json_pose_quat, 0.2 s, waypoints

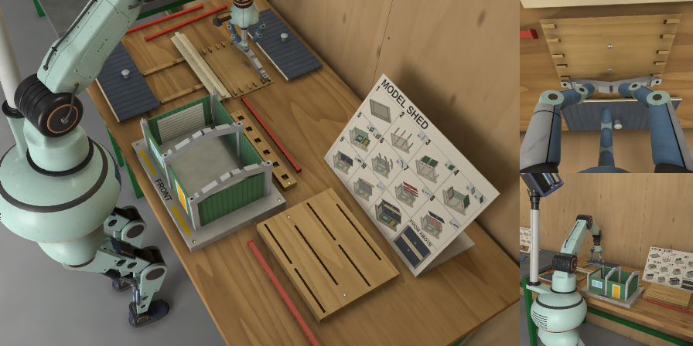R 597 158 82, 5 0 -100, 52 85 3, 41, tips 0 -29 147, 25 14 147, -25 14 147. Base. Camera -35 -1023 1218, 30 51 -81, 87 -50 0
{"arm": {"position": [0.597, 0.158, 0.082], "rotation": [0.025, 0.271, 0.962, 0.007], "gripper": 0.041, "thumb": [0.000, -0.029, 0.147], "index": [0.025, 0.014, 0.147], "middle": [-0.025, 0.014, 0.147]}, "base": [0.000, 0.000, 0.000]}

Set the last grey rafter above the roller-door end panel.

{"arm": {"position": [0.602, 0.165, 0.064], "rotation": [0.031, 0.269, 0.963, 0.010], "index": [0.024, 0.014, 0.147], "middle": [-0.025, 0.014, 0.146]}}
